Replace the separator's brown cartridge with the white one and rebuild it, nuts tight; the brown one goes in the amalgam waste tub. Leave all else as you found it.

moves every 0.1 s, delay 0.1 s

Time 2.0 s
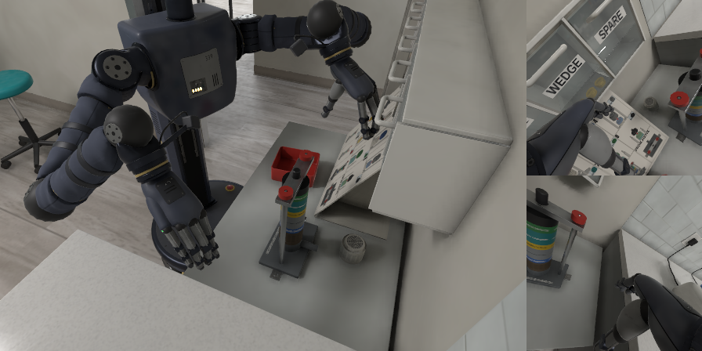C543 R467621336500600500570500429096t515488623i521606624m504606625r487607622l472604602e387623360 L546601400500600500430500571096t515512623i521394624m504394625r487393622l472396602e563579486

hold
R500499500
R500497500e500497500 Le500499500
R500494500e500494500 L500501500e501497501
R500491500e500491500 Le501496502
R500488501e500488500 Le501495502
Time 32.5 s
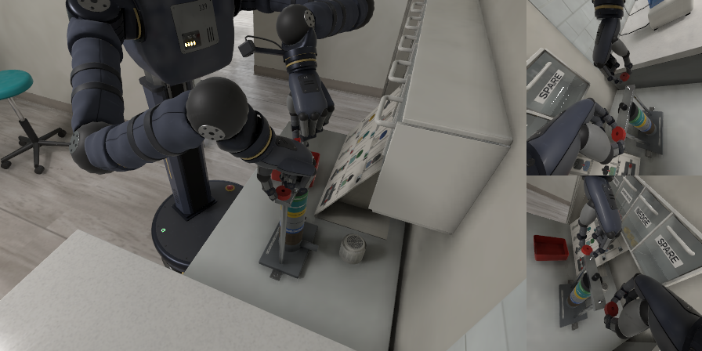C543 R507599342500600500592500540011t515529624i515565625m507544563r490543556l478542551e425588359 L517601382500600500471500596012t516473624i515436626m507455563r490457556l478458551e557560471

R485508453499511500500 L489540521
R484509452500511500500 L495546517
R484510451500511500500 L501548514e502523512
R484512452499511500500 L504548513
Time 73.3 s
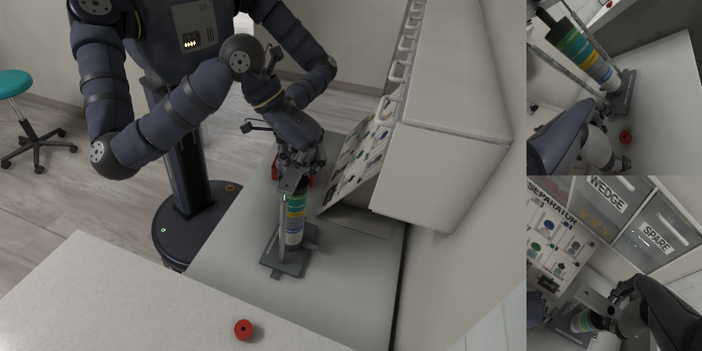C543 R516601363500600500593501462025t515525625i524565626m506565625r490543556l478542551e428598365 L514656399500600500471500596049t515497624i515411625m506456574r490460566l479461560e545611494

R499503500 Lt500487500i500512500
R499502499 Lt500494500i500506500
R500503498 Lt500493499i500506499m500500499r500500499l500500499
R502502499 Lt500501500i500503500m500500501r499500500
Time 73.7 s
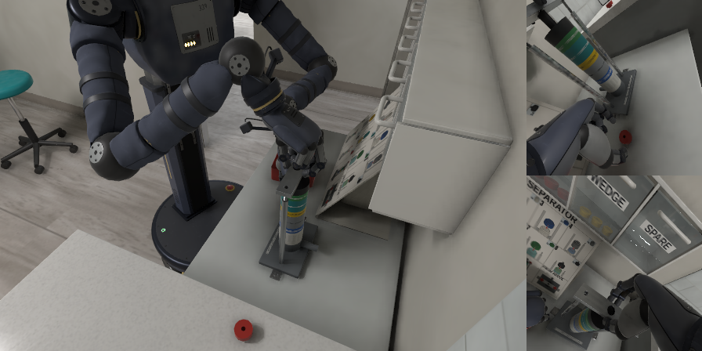C543 R516602363500600500593500462025t515525625i524565626m506565625r490543556l478542551e428599365 L514656399500600500471500596030t515485624i515422625m506456574r490460566l479461560e545611494

R502500499 Lt500498500m500500501r500500501
R500499499 Lt500496500i500505500m500501500r500500501
R499500500 Lt501483498i501516497m500500497r500499498l500499498
R499500501 Lt500497500i500503500m500500499r500500499l500500501
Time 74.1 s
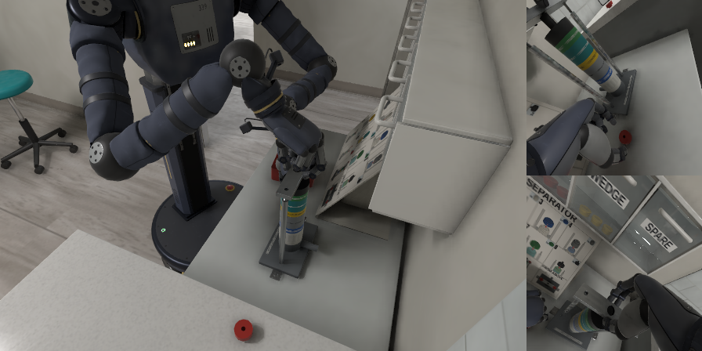C543 R516602363500600500593501462025t515525625i524565625m506565625r490543556l478542551e428599365 L514656399500600500471500596024t515481624i515428625m506457574r490460566l479461559e545611494

R498500502 Lt500503501i500495501m500500501r500500501l500500501
R500499502 Lm500500502r500500501
R502500501 Li499495500
Lt500501500
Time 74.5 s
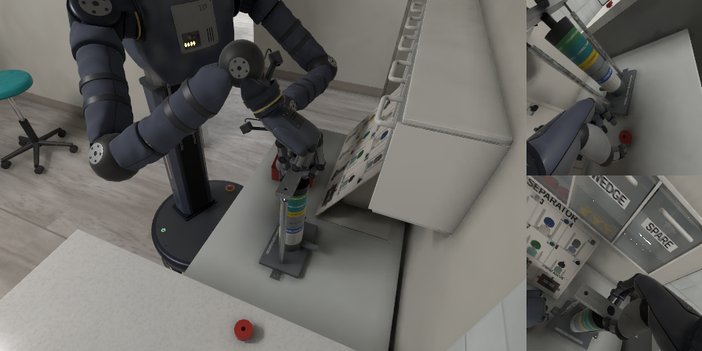C543 R516603363500600500592500462025t515525625i524565625m506565625r490543556l478542551e427599365 L514656399500600500471500596024t515480625i516427626m506457574r490460566l478461560e545611494

R500501499
hold
hold
hold
R500503500
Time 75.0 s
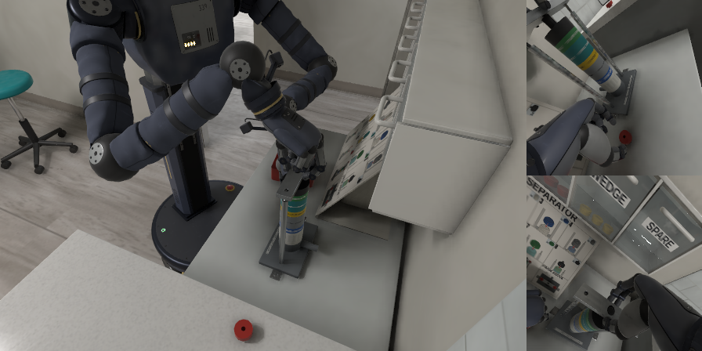C543 R516603363500600500593501462025t515525625i524565625m506565625r490543556l478542551e427599365 L514656399500600500471500596024t515480625i515426625m506457574r490459566l478461560e545611494

R500506500
R500508500
R500509501
R500508501
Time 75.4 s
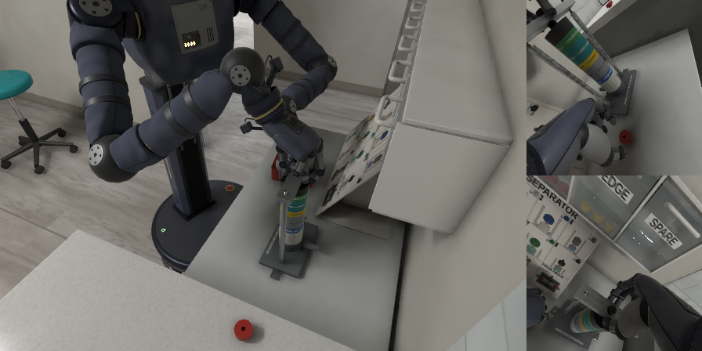C543 R516606363500600500592500462025t515525625i524565625m506565625r490543556l478542551e427600366 L514656399500600500471500596024t515480625i515426625m506457574r490459566l478461560e545611494

R500505500t501513497i499494498m501495498
R500502500t500504499i499498499m500498499
Rt500499500i500501500m500501500
R500502500t500498500i500502500m499502500 L500500500
Rt500497500i500503500m500503500
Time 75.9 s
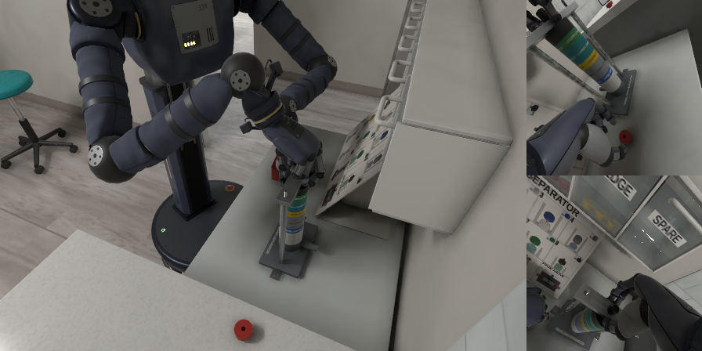C543 R516608363500600500592500462028t515523625i524566625m506566625r490543556l478542551e426601366 L514656399500600500471500596024t515480625i515426625m506457574r490459566l478461560e545611494

Rt500496500i500504500m500504500
Rt500496500i500504500
Rt500496500i500504500
R500500500t500494500i500508500m500504500r500499501l500499501
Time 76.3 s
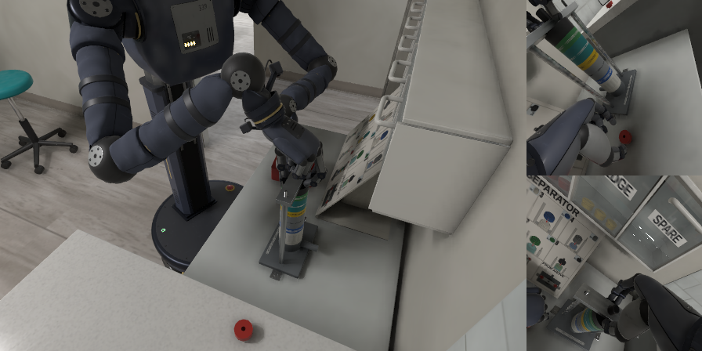C543 R516608363500600500593500462034t515521624i524569625m506570625r490543556l478542551e426601366 L514656399500600500471500596024t515480625i515426625m506457574r490459566l478461560e545611494

R500494500t500489500i500513500m500509500r500499502
R500486500t500491500i500508500m500510500r500498506l501498505
R500482500t500497500m500506500r500499504l501499503
R500483501t500502500i500499500r500497504l501499506
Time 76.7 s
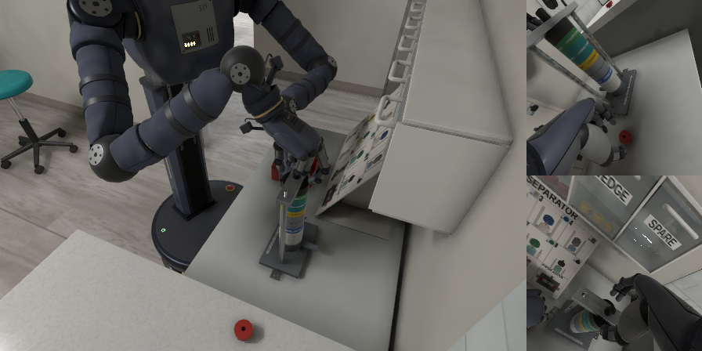C543 R516604363500600500593500462054t515511624i524580625m506579625r490541560l478540554e427600366 L514656399500600500471500596024t515480625i515426625m506457574r490459566l478461560e545611494

R500489500r500498503
Rr500499503l500499504
Rr500500502l500500502
Rr500500502l500500501
Rr500500501
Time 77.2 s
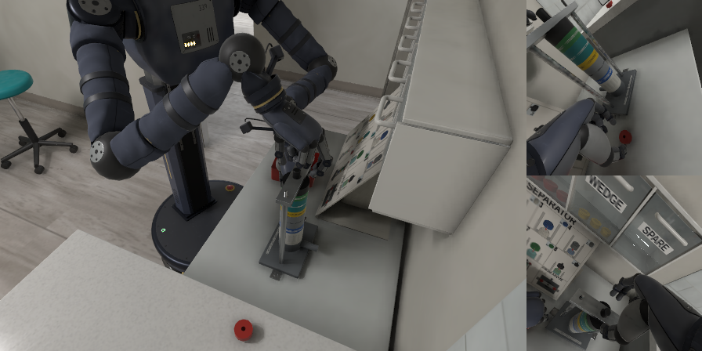C543 R516600363500600500593500462051t515514624i524579625m506580625r490539565l479539559e429598365 L514656399500600500471500596024t515480625i515426625m506457574r490459566l478461560e545611494

Rt500498500i499504501m500495499
Rt500490501i497513502m499483489
Rt500480500i494521500m499469471r500501501
Rt500477499i494521498m500470457
Rt500483498i494513497m501484464
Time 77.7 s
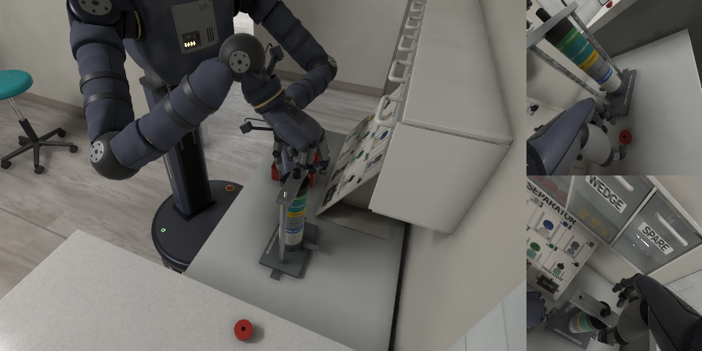C543 R516600363500600500593500462061t515500625i520597626m505554605r490539565l479539559e429598365 L514656399500600500471500596024t515480625i515426625m506457574r490459566l478461560e545611494

Rm501494479
Rm501499492
Rm500499496
R499500499t500508501i500497501
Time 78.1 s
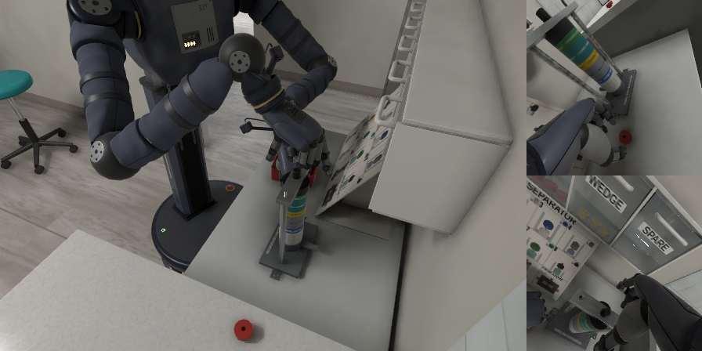C543 R516600363500600500593500462072t515488623i515605624m506544576r490540566l479539559e429598365 L514656399500600500471500596024t515480625i515426625m506457574r490459566l478461560e545611494

R497501492500499500500t500517502i500489502
R494503483500497500500t500516501
R490505473500495500500t500512500i500486500
R487507465500494500500t500511500i500490500
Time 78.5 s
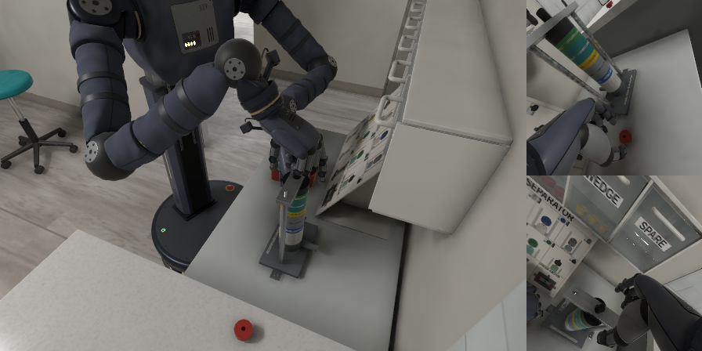C543 R515601358499600500594501465051t515504625i515595626m506544574r490540566l479539559e426598364 L514656399500600500471500596024t515480625i515426625m506457574r490459566l478461560e545611494

R484508458500492500500t500514500i500490500
R483509454500491499500t500508500i500488500
R483509452500492499500i500489500
R482509452500492500500t500502500i500496500
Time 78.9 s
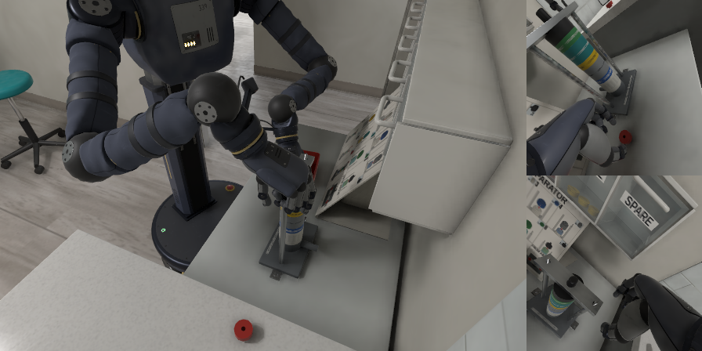C543 R508605338500600500597500477031t515516625i515580626m506544574r490540566l479539559e419596361 L514656399500600500471500596024t515480625i515426625m506457574r490459566l478461560e545611494

R483509453500492500500i500496500
R483509452499492500500t500503500
R483508452499491500500t500501500i500496500
R483508453499491500500t500507499i500491499m500500498r500500499l500500499
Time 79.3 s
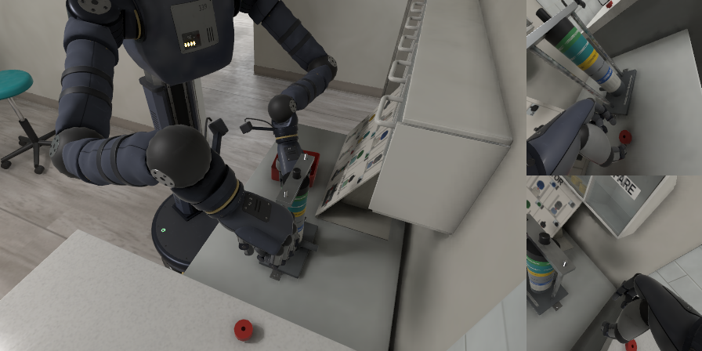C543 R500609316499600500599501489027t515518625i515575626m506544574r490540566l479539559e416591358 L514656399500600500471500596024t515480625i515426625m506457574r490459566l478461560e545611494

R485508457499492500500t500501500i500499500m500500501r499500500l501500500
R486507462500493500500m500500501
R489506471500495500500i500504500r500500501l500500501
R492504480499497500500
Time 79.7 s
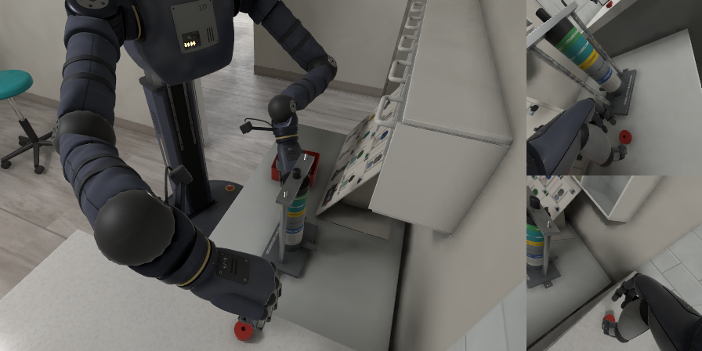C543 R494612298500600501600500501024t515520624i515573626m506543574r490540566l479539559e423581356 L514656399500600500471500596024t515480625i515426625m506457574r490459566l478461560e545611494

R496502489
R499500497
hold
hold
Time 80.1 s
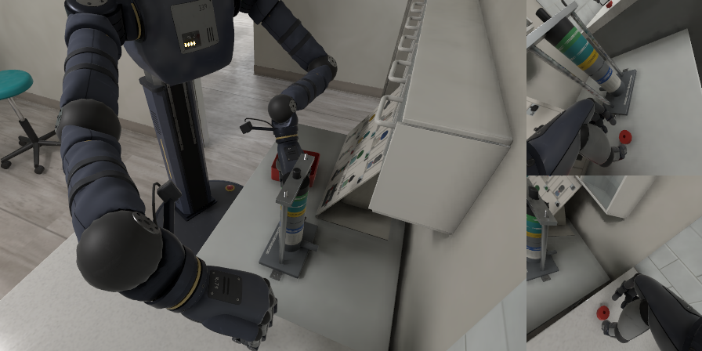C543 R493613294500600500600500503025t515519625i515574625m506543574r490540566l478539560e427575355 L514656399500600500471500596024t515480625i515426625m506457574r490459566l478461560e545611494

R499508500 L500508501
R499516500 L500516501
R499519501 L500518501
R500517501500499500500 L500516500
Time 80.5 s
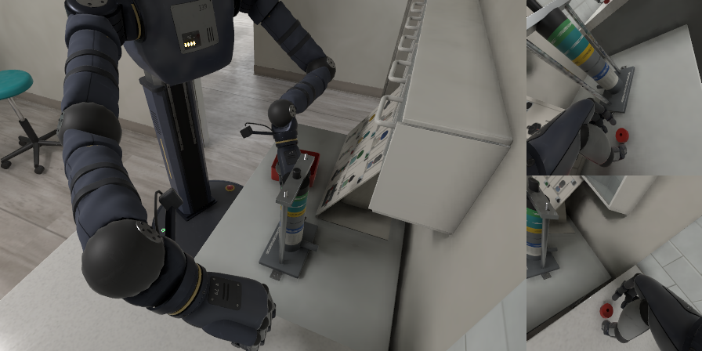C543 R493618294500600500600500503025t515519625i515574625m506543574r490540566l478539560e427577356 L514660399500600500471500596024t515480625i515426625m506457574r490459566l478461560e544613495

R500510500 L500510500
hold
hold
Rt500505500i500497500 Lt500495500i500503500
Rt500506500i500496500 Lt500494500i500504500
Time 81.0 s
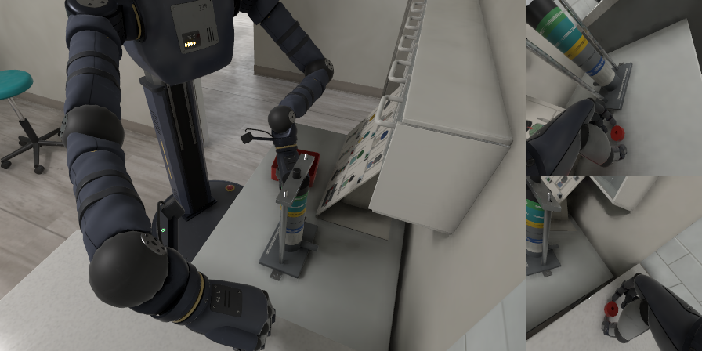C543 R493621294500600500600500504025t515519625i515574625m506543574r490540566l478539560e427579356 L514664399500600500471500596024t515480625i515426625m506457574r490459566l478461560e543614496

Rt500506500 Lt500494500i500504500
Rt500505500i500496500 Lt500495500i500504500
Rt500505500i500496500 Lt500495500i500504500
Rt500505500i500496500 Lt500495500i500504500
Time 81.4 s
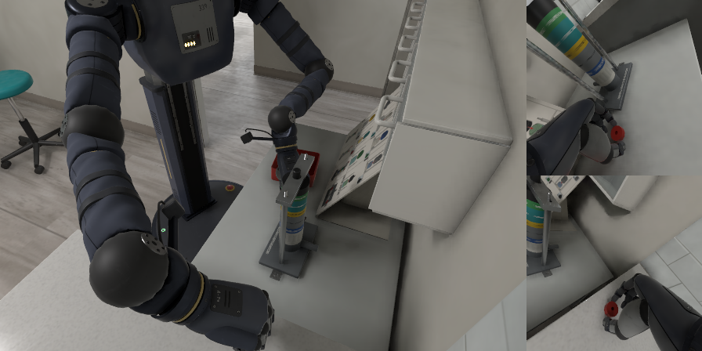C543 R493621294500600500600500504017t515525625i516571625m506543574r490540566l478539560e427579356 L514664399500600500471500596016t515474625i515430625m506457574r490459566l478461560e543614496

Rt500505500i500495500 Lt500495500i500504500
Rt500504500i500495500 Lt500497499
Rt500501499i500498499 Lt500492497i501508498m500500498r500500498l501500498
Rt500506498i500493498m500500499r500500499l501500499 Lt501487495i502513496m500500497r500500497
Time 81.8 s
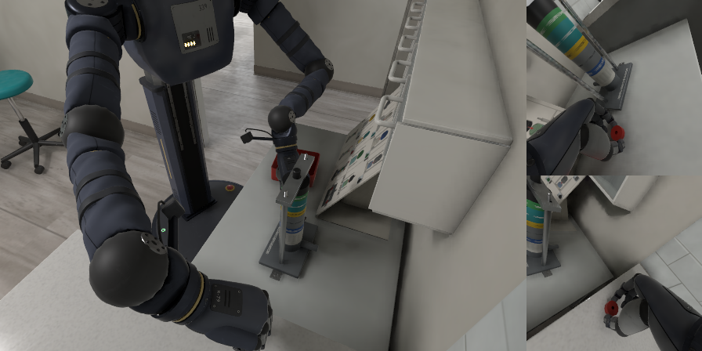C543 R493621294500600500600500504011t515530625i515568626m506543574r490540566l478539560e427579356 L514664399500600500471500596012t515471625i515432626m506457574r490459566l478461560e543614496

Rt500511496i501488496m500500497r500500497l501500497 Lt501487496i502514496m500500497l501499497
Rt501514496i502486497 Lt502486496m500500497r500500497
R500499500i502487497m500500497r500500497 L500499500m500500497r500500497l501500497
R500490500m500500497r500500497l500500498 L500491500m500500497l500500498
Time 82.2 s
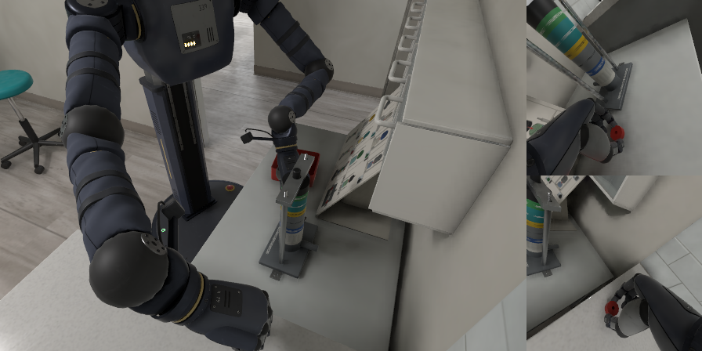C543 R493621294500600500600500504010t515531624i515567625m506544572r490540564l479539558e427579356 L514664399500600500471500596010t515470624i515433625m506457571r490459563l479460557e543614496

R501480503m500500497r500500497l501500498 L500481500m500500497r500500497l500500498
R504472512500498500500m500500497r500500497l501500498 L499470499m500500497l500500498
R507470524500495500500m500500497r500500497l500501498 L497461496e509486488
R512474537500492500500 L496454493m500500497r500499497l500499498
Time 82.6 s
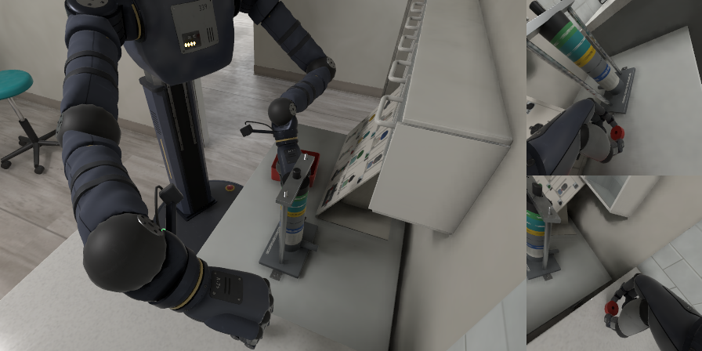C543 R493614296500600500600500505010t515531624i516567625m506544569r490540561l479539555e426578356 L514656399500600500471500596010t515470624i515433625m507456567r490460560l479460554e545612495

R515480546501489500500m500500497r500501497l500500498e490513503 L495450491
R516485550501488500500m500500497l500501498e493512503 L494448490
R517488552501488500500 L495448489m500499498r500499499l500499499
R518489553501488500500 L495449488
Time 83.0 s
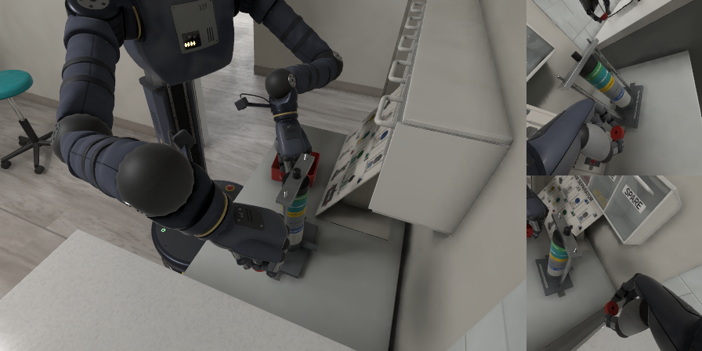C543 R499604315500600499598500520010t515531624i516567625m506544565r491540558l479540553e421584356 L512634395500600499471501596010t515470624i515433625m507456564r490459557l478459552e548604485

R518490552501488500500m500501498r499501499l500501499 L497450486
R516493548501488500500 L502451483t503487497r499499499
R514495543501490500500 L508454480e502470476
R512498534501492500500r500502499 L515462478
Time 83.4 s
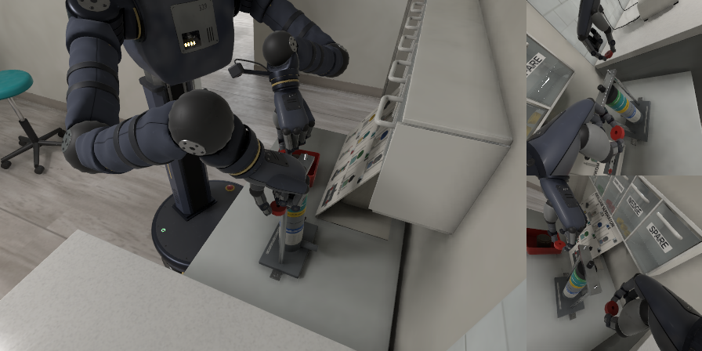C543 R506600338500600499593500537010t515531624i515567625m506545563r490541556l478542551e424588359 L512612389500600500471500596011t515470624i515433625m507455563r490458556l478459551e548594473

R508500524501494500500 L519472478
R504500513 L519486481
L515496484
R500500500 L508500491
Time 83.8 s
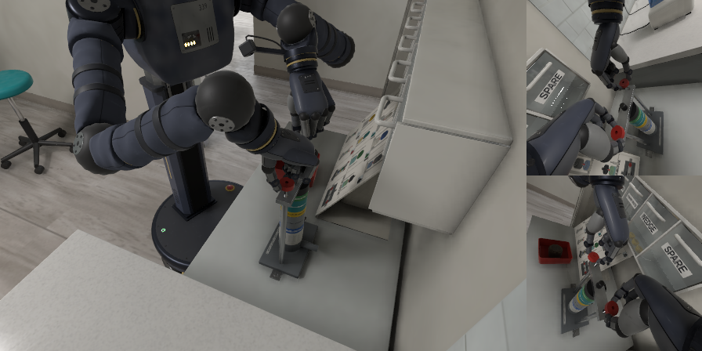C543 R509599349500600500589500545010t515531624i515567625m506545562r490543556l478542551e426590360 L519599380500600500471500596011t516470624i515433625m507455563r490457556l478458551e549585467

hold
hold
hold
hold
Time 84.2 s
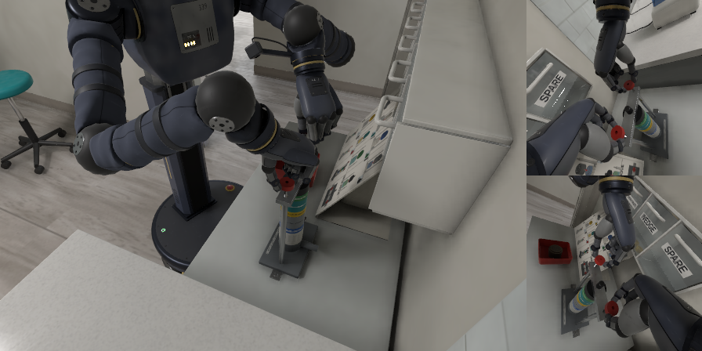C543 R509599349500600500589500545010t515531624i515567625m506545562r490543556l478542551e426590360 L521599377500600500471500596011t516470624i515433625m507455563r490457556l478458551e549584466

R500503499 L500502500
R499506499 L500504501
R499507500 L500505501
R499506500 L500505501
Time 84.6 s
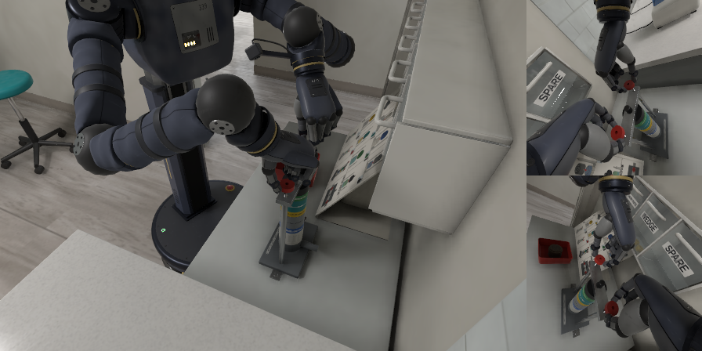C543 R509601349500600500589500545010t515531624i515567625m506545562r490543556l478542551e426591360 L521600377500600500471500596011t516470624i515433625m507455563r490457556l478458551e549585466

L500505500
R500501500 L500504500
L500502500
hold
